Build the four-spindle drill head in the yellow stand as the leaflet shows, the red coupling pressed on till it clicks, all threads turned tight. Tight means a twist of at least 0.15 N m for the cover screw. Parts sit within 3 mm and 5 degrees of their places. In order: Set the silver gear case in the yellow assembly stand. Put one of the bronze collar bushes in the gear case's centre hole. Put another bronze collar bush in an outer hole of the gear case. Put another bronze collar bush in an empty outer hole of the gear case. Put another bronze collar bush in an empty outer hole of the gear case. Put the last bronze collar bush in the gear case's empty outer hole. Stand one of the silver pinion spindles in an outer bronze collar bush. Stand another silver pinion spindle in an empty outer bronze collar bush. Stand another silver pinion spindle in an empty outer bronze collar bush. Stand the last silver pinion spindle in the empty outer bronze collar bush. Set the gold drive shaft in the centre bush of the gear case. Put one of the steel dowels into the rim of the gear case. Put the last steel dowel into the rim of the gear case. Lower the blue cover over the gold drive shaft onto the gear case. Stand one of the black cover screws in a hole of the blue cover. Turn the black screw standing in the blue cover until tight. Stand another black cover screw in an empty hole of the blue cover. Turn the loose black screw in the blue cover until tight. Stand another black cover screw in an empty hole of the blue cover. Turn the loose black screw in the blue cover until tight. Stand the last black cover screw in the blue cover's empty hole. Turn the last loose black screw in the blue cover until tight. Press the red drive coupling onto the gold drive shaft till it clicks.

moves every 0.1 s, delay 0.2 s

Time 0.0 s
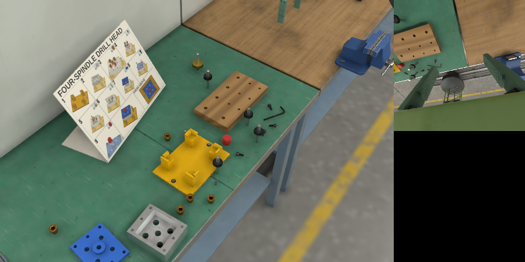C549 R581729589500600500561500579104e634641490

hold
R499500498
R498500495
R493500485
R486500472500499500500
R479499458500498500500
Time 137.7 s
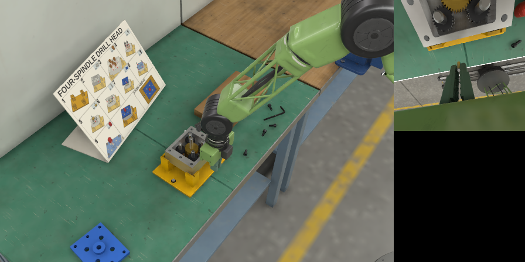C549 R513777454500600500559500581006e588627438

R453493517500501500500
R462510514
R474520509
R486518504
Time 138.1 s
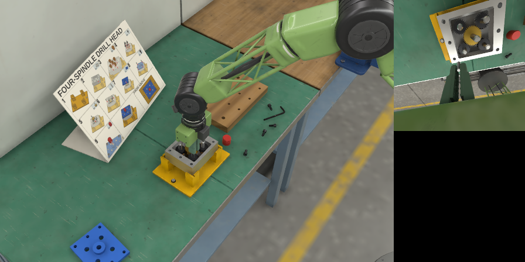C549 R492766461501600500560500580006e581636441

R495513501
R500506500
hold
R500501500
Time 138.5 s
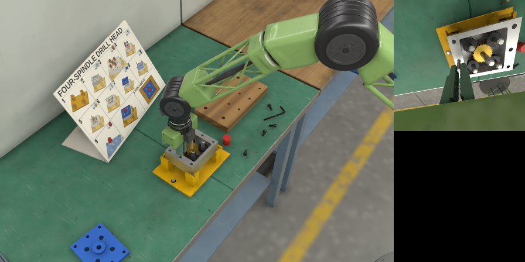C549 R487773463500600500560500580006e577641442

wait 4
R500501500
hold
R500502500
R500504500
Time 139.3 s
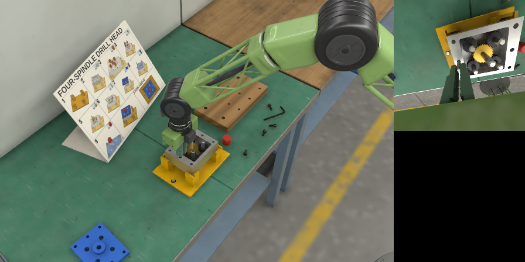C549 R487774463500600500560500580006e577641442

R500505500
R500505500
R500505500
R500505500
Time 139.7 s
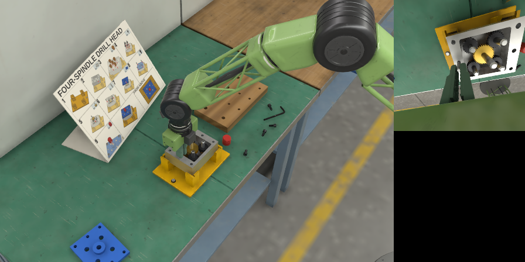C549 R487775463500600500560500580006e576642442

R500505500
R500505500
R500504500
R500502500
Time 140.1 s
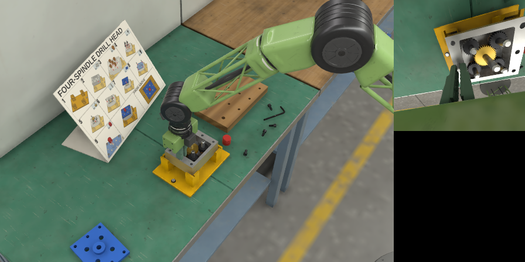C549 R487778463500600500560500580006e575643443

R500501500
hold
R500501500500500500511
hold
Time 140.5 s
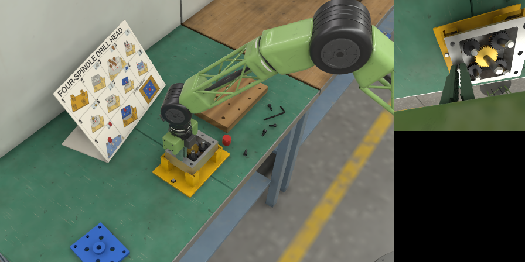C549 R487779463500600500560500580006e575643443

hold
hold
hold
hold
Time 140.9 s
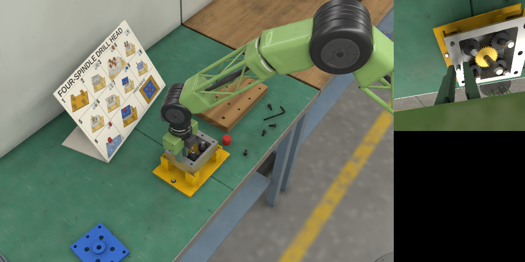C549 R487779463500600500560500580017e575643443

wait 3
R500500500
R500497500
R500491501
R500479504500499500500
R500468510500498500500
R501464522500497500500
R502467535500495500503
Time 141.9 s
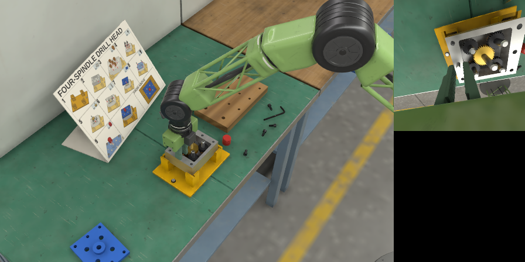C549 R487772464500600500559500581017e578639443

R501483547500493500500
R501503553500491500500
R501524556500491500500
R502535553500492500500
